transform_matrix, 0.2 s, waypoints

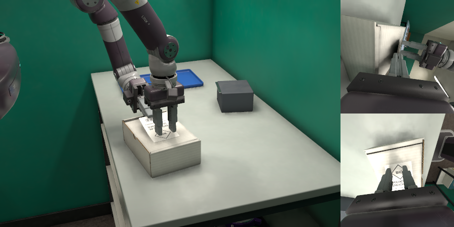R 498 -46 100, -1 -1 -100, -99 -15 1, 30. L 480 49 99, 14 -95 -29, 5 -28 96, 0. Base. Camera 267 -947 585, 24 87 -43, 96 -28 -4
right matrix: 0.155 -0.988 -0.010 0.498 -0.988 -0.155 -0.005 -0.046 0.004 0.010 -1.000 0.100; gripper: 0.030
left matrix: 0.988 0.048 0.144 0.480 0.151 -0.284 -0.947 0.049 -0.004 0.958 -0.288 0.099; gripper: 0.000
base: 0.000 0.000 0.000

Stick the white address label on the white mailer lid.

right matrix: 0.155 -0.988 -0.007 0.497 -0.988 -0.155 -0.003 -0.044 0.001 0.007 -1.000 0.088
left matrix: 0.988 0.048 0.145 0.480 0.153 -0.286 -0.946 0.049 -0.004 0.957 -0.290 0.099
